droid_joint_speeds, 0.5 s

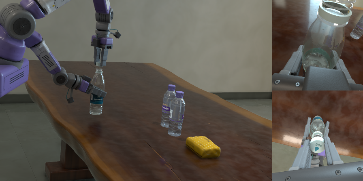R joints 49 33 25 94 -40 53 -149, 424 -432 251, -1 0 -100, -57 -82 0, 32. L joints -62 111 -25 51 2 -31 16, 432 -445 106, 50 -78 -37, -84 -54 0, 61. Torso joints 319. Camera -1566 -759 641, 97 7 -24, 10 -99 10

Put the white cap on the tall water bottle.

[-0.01, 0.08, -0.04, 0.00, -0.05, -0.07, 0.03, 0.71, 0.00, 0.01, 0.00, -0.01, 0.00, 0.00, 0.00, 0.37, 0.000]
